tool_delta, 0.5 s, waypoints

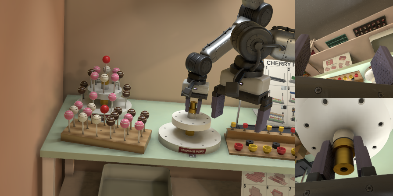R 219 590 1543, -1 100 0, -98 0 22, 30. L 230 358 899, 0 100 0, -80 0 60, 94. Base. Camera 724, 3 34 94, 100 -8 0

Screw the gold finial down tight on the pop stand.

R502500499500500500515 L500500500 B500500500
